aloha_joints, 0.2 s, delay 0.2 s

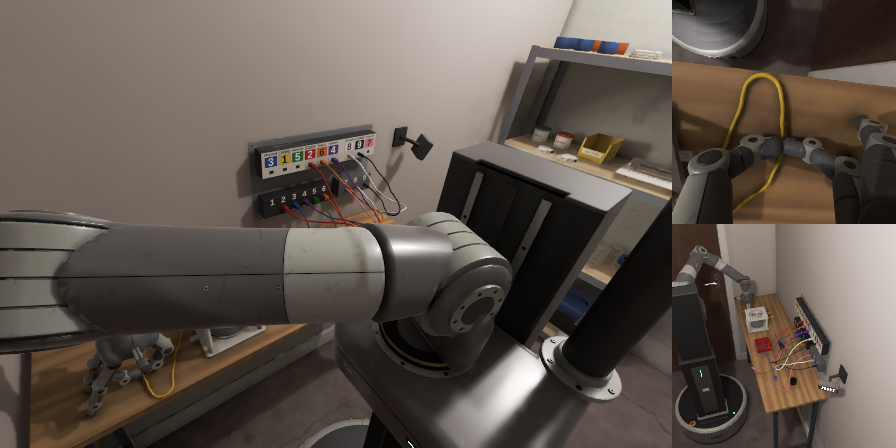R joints 17 77 -48 94 -85 -56 89, 412 -444 832, 5 -1 -100, 100 5 5, 0, tips 0 -12 159, 30 99 175, 0 7 162, -30 95 176. Torso joints 919. Base. Camera 359 144 1562, -54 -64 -55, -79 61 7
[0.303, 1.347, -0.830, 1.636, -1.489, -0.980, 1.555, 0.00, 0.000, -0.012, 0.159, 0.030, 0.099, 0.175, 0.000, 0.007, 0.162, -0.030, 0.095, 0.176, 0.919, 0.000, 0.000, 0.000]

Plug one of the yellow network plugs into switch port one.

[0.297, 1.364, -0.836, 1.603, -1.523, -0.994, 1.614, 0.00, 0.000, 0.008, 0.144, 0.030, 0.094, 0.177, 0.000, -0.026, 0.134, -0.030, 0.094, 0.176, 0.919, 0.000, 0.000, 0.001]
